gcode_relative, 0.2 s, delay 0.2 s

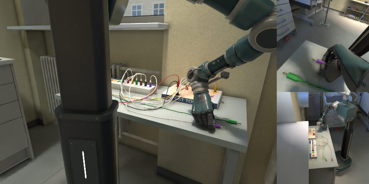R 113 -400 -3, -15 -39 -91, -93 36 0, 0, tips 18 35 106, 19 58 107, 7 44 67, -9 40 59, -21 40 54. Base. Camera -494 -178 338, 94 10 -32, 11 -99 1

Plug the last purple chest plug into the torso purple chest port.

G91 G1 X0.1 Y0.5 Z3.5 A0.0 B0.0 C0.0 S0.0
M100 (thumb) 0.2 4.0 -2.2
M100 (index) 0.5 -3.1 -2.2
M100 (middle) 0.0 1.0 -1.0
M100 (ring) 0.8 0.9 -0.6
